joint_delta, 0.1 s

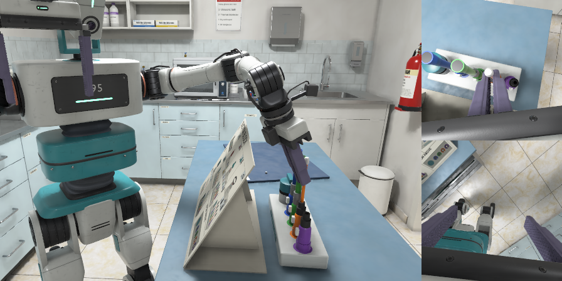R joints 125 33 -76 98 -53 115 -103, 345 -140 405, 0 0 -100, 0 -100 0, 128. L joints 105 28 -106 66 -100 94 -77, 621 317 196, 17 41 -90, 93 -37 0, 6. Torso joints 392. Base. Camera 1002 -264 495, -75 59 -30, 62 79 1

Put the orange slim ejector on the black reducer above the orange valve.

L495501499502498496503494 B500500500
